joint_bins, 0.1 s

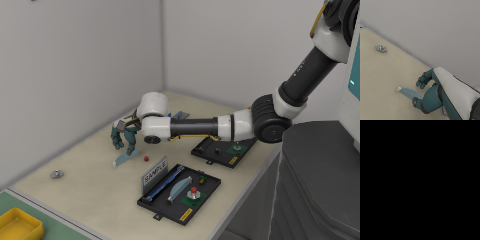R joints 13 21 74 -12 -54 50, 507 -477 844, 10 -10 -99, 71 -69 14, 29, tips 15 25 124, 23 68 126, 7 69 125, -10 41 66, -21 39 60. Torso joints 433. Base. Camera 363 497 1477, -3 -87 -48, -100 4 -1

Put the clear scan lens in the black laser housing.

132 124 125 125 130 125 75 128 128 128 128 128 128 128 128 128 128 128 128 128 128 128 128 127 127 125
